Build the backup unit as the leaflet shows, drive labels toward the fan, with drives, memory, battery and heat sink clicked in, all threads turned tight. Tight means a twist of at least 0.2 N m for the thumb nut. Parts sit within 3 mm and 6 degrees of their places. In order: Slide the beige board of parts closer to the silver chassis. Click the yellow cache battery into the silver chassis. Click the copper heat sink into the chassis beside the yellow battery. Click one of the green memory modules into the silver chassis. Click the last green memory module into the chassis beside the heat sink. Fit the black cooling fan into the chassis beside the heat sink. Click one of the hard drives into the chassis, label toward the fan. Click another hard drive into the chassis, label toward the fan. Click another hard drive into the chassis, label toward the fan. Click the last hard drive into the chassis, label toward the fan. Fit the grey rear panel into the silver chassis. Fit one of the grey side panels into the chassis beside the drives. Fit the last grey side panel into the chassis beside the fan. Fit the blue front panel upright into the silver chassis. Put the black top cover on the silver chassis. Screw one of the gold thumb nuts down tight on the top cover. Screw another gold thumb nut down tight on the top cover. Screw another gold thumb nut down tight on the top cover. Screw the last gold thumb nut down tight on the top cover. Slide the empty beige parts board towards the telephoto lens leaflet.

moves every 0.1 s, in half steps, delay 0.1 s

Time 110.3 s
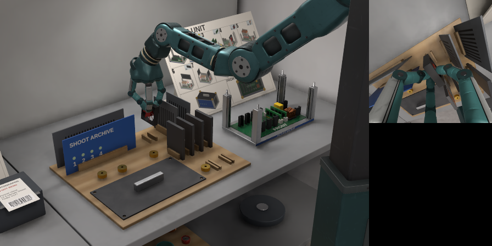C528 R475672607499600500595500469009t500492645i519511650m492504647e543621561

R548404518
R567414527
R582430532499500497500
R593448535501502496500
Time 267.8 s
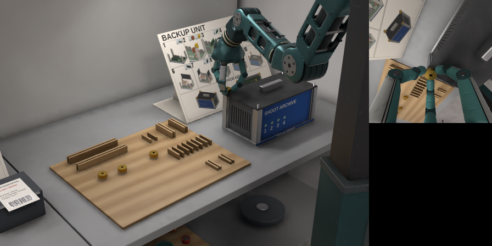C528 R533668628499600500566500425024t500480651i518510652m483510651e575620557

R501502498500412500500
R502500501500386500500
R501500503500380500500t500501499i498499499
R501500503500380500500
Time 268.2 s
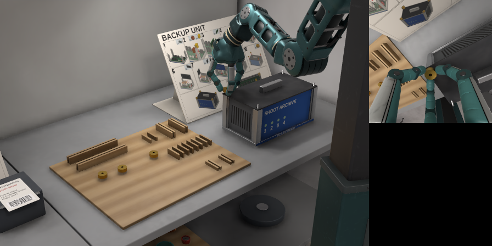C528 R534668628500600500597500475024t500480651i518510651m483510651e576617561

R499500502500380500500t500501500
R500500500499382502500t500507498i491495496m509495496
R498498499499396502500t500513495i484491491m517490491
R499498502500474500500t500514493i481489489m519489489
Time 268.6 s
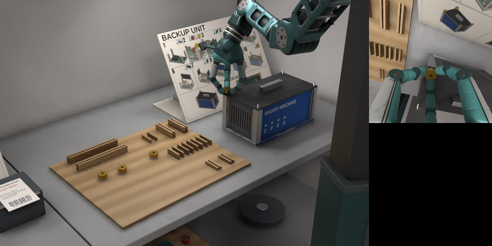C528 R534668628500600500584500554021t500481651i517510651m484509651e573608574

R499498502498558499500
R500498500500610500500i482490490
R500498500502620501500
R500498500502620501500t500513494
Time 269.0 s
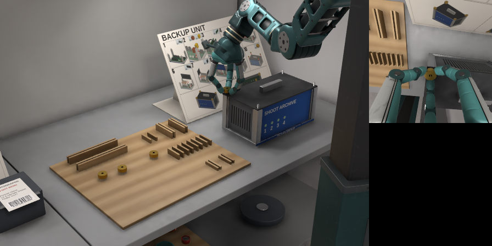C528 R534668628500600500598500518020t500482651i516509651m485509651e574611572

R500498500500618500500t500510496i486492493m513492493
R500498500501618498500t500503499i495497498m505497498
R498498499503604499500t500499500i501500500m499500500
R498498499502526501500i501501500
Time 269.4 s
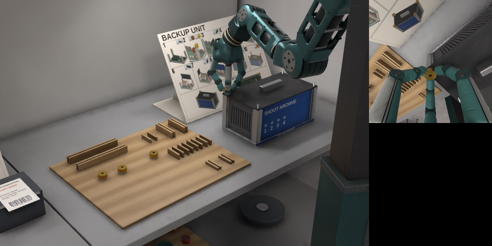C528 R534668628500600499580499440021t500481651i516510651m484509651e576618560

R500500500500442500500
R502500501500392500500
R502502501500382500500
R500500500499380502500
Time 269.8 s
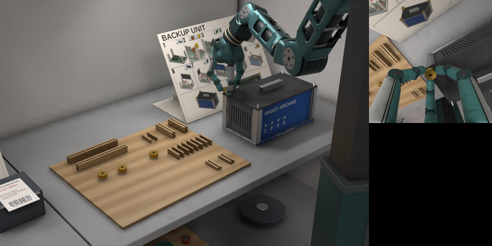C528 R534668628501600501599499485024t500480651i518510651m483510651e576616564

R498500499499380502500t500497501i500500501m497502501
R500500500499380502500t500501500i498499500m502499500
R500498500497394501500t500508497i490494495m510494495
R500498500497472501500t500515493i483490490m518489490
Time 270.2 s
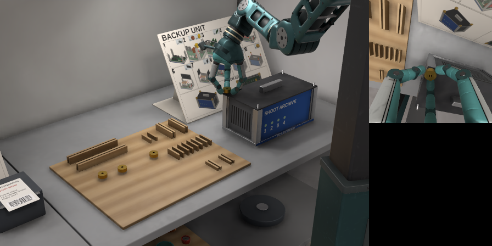C528 R534668628500600501584500554024t500479652i517510652m482510651e573609574

R498498499498558499500t500515493i481489489m519489489
R501498498500610500500t500511495i486492493m516491492
R499498497500620500500t500509496i489494494m513492493
R498498499502620501500t500511495i486492493m515491492
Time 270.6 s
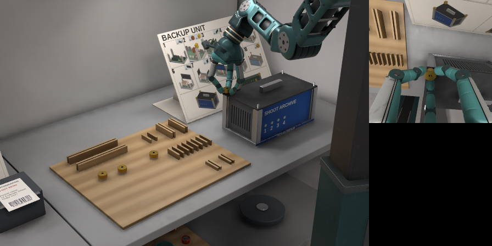C528 R534668628500600500598500519020t500481651i516509651m484509651e574611572

R498498499502620501500t500509496i488493494m512493494
R500498500502620501500t500503499i496498498m504498498
R498498499502602501500t500499500i501500500m499500500
R498498499503526499500t500499500
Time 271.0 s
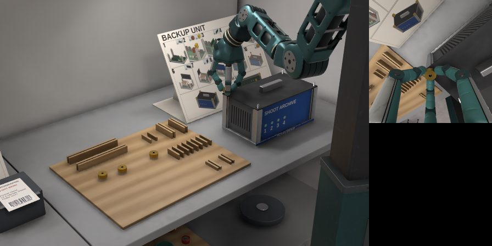C528 R534668628499600499580500440022t500481651i516509651m484509651e576618559

R500500500501442498500t500499500
R502500501499392497500
R501500503500380500500
R499500502499380502500
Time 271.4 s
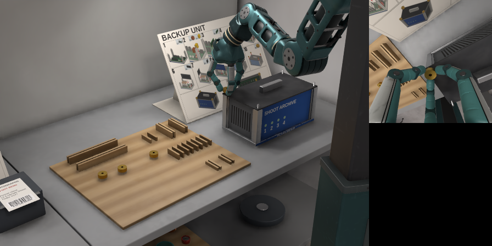C528 R534668628501600500599499485024t500479651i518510651m483510651e575616564

R500500500499382502500t500498501i502501501m498501501
R500500500499382502500t500504499i494496498m506496498
R500498500497396501500t500511495i486492493m514492493
R500498500498472499500t500516492i480489488m520488488
